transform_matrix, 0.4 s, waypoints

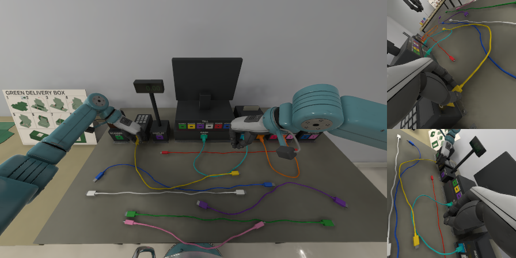R 408 -144 178, 3 -3 -100, 69 73 0, 0, tips 15 42 124, 22 51 126, 5 50 125. L 536 265 41, 4 1 -100, 10 99 1, 10, tips 16 -32 125, 20 -58 125, 5 -57 125. Base. Head 0 46. Camera 147 0 519, 70 0 -72, 0 -100 0
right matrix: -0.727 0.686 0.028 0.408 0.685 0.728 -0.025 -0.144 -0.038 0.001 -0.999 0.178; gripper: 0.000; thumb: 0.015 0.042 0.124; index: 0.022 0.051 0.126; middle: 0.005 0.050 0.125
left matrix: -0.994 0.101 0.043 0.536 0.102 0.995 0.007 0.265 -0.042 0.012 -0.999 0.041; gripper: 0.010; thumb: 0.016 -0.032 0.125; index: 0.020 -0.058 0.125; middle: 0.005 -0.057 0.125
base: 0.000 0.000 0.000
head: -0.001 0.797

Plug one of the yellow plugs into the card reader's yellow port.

right matrix: -0.726 0.687 0.028 0.408 0.687 0.727 -0.025 -0.144 -0.038 0.001 -0.999 0.178; thumb: 0.016 0.045 0.123; index: 0.021 0.048 0.125; middle: 0.005 0.049 0.125
left matrix: -0.994 0.101 0.043 0.542 0.102 0.995 0.016 0.264 -0.042 0.021 -0.999 0.041; gripper: 0.000; thumb: 0.016 -0.054 0.118; index: 0.020 -0.045 0.120; middle: 0.005 -0.048 0.121
head: 0.001 0.797
